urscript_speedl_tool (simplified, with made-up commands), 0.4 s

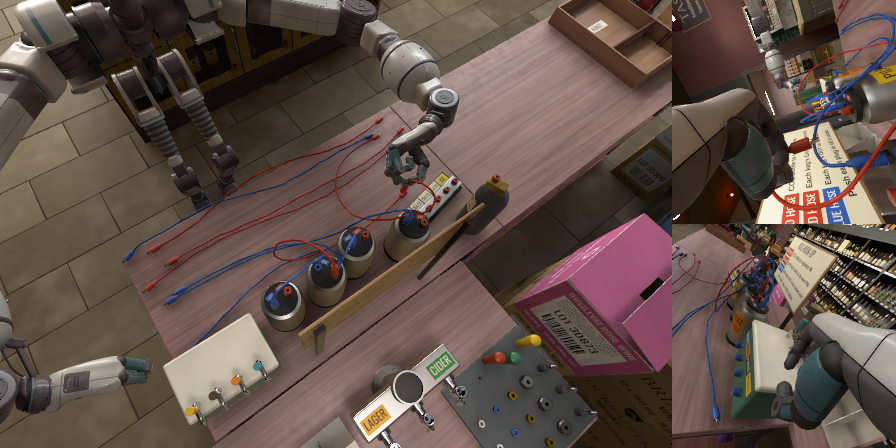R -405 921 35, 23 97 4, 95 -24 18, 10, tips 24 36 133, 26 80 135, 8 54 93. L 224 842 485, 6 16 -99, 97 21 10, 0, tips 25 -48 133, 28 -66 135, 9 -55 79. Base. Camera 1184, 4 91 40, 100 -4 0

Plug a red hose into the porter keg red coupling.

right: speedl(in_tool([0.000, 0.000, 0.000, 0.00, 0.00, 0.00]), a=5)
right: rq_move(232)
right: set_thumb([0.000, 0.000, 0.000])
right: set_index([0.000, 0.000, 0.000])
right: set_middle([0.000, 0.000, 0.000])
left: speedl(in_tool([0.029, 0.107, -0.011, 0.15, -0.06, 0.19]), a=5)
left: rq_move(255)
left: set_thumb([0.000, 0.000, 0.000])
left: set_index([0.000, 0.000, 0.000])
left: set_middle([0.000, 0.000, 0.000])
set_base([0.000, 0.000, 0.000])
